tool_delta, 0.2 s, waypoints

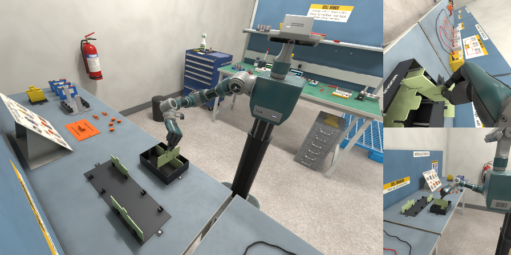R -58 579 660, -27 82 -50, 68 -21 -70, 0, tips 15 39 124, 17 51 125, 7 45 62, -10 43 56, -22 42 51. Base. Camera 720, 5 56 83, 100 -8 0

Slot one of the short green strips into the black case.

R502499502500499500500t506528487i505471484m500499501r500499500l501500500
